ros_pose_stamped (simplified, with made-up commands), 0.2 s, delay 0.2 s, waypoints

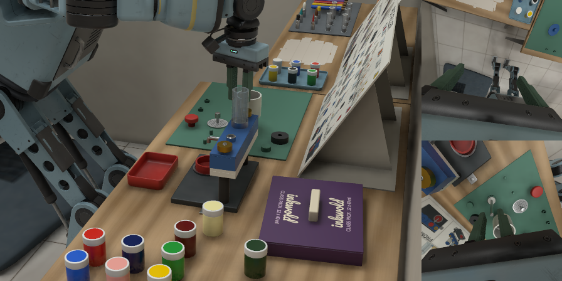R 543 -287 115, 0 0 -100, -93 36 0, 24. L 353 238 357, 0 0 -100, 0 -100 0, 110. Camera 849 -1649 703, -23 86 -45, 96 26 1
right_pose: {position: {x: 0.5435, y: -0.2871, z: 0.1151}, orientation: {x: 0.567, y: -0.824, z: -0.003, w: 0.000}}
right_gripper: {position: 0.0243}
left_pose: {position: {x: 0.3531, y: 0.2377, z: 0.3567}, orientation: {x: 1.000, y: 0.000, z: 0.000, w: 0.000}}
left_gripper: {position: 0.1100}

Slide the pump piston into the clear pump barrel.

right_pose: {position: {x: 0.5431, y: -0.2876, z: 0.0940}, orientation: {x: 0.570, y: -0.822, z: -0.003, w: -0.004}}
left_pose: {position: {x: 0.3529, y: 0.2379, z: 0.3559}, orientation: {x: 1.000, y: 0.000, z: 0.000, w: 0.000}}
